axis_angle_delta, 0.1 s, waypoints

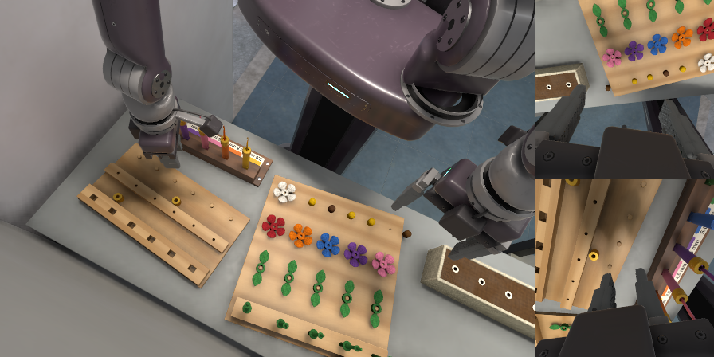R 387 -96 128, -2 -1 -100, -71 -71 2, 28. L 209 313 246, 0 1 -100, 0 -100 -1, 94. Base. Camera 499 199 663, -36 -23 -91, -70 71 10

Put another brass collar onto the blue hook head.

right position: 3.1 3.2 -5.2; rotation: 0.02 -0.01 1.00 36.5
left position: -0.1 0.0 0.0; rotation: -0.95 -0.29 -0.10 0.4
base: 0.1 0.1 0.0
